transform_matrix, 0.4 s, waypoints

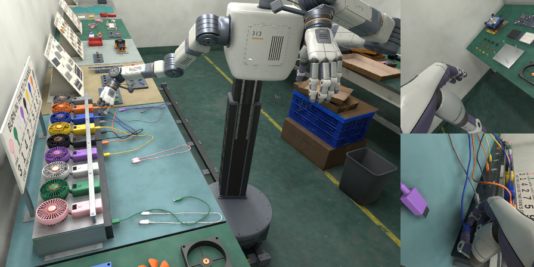R -92 -738 17, 19 -61 -77, 96 29 0, 4, tips 19 33 106, 18 60 108, 6 45 62, -10 43 56, -22 42 51. L 607 -14 498, 0 0 -100, -100 0 0, 96, tips 15 12 123, 21 -106 124, 4 -106 125, -13 -107 122, -28 -104 102. Base. Camera 1285 -321 791, -84 6 -54, 4 100 5
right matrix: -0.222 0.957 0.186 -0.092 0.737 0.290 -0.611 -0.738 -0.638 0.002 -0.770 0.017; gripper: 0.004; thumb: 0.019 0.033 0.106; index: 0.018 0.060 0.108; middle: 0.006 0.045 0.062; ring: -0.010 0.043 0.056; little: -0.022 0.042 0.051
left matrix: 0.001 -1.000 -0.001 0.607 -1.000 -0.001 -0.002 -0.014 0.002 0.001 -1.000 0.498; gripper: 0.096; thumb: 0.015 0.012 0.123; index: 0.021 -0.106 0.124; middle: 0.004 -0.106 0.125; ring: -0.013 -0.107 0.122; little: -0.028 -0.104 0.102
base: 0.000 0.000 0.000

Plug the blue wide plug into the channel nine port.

right matrix: -0.219 0.955 0.202 -0.090 0.738 0.297 -0.606 -0.746 -0.639 0.016 -0.769 0.018; gripper: 0.000; thumb: 0.020 0.053 0.094; index: 0.023 0.040 0.094; middle: 0.006 0.045 0.063; ring: -0.010 0.043 0.055; little: -0.021 0.041 0.052
left matrix: 0.001 -1.000 -0.001 0.607 -1.000 -0.001 0.000 -0.015 0.000 0.001 -1.000 0.497
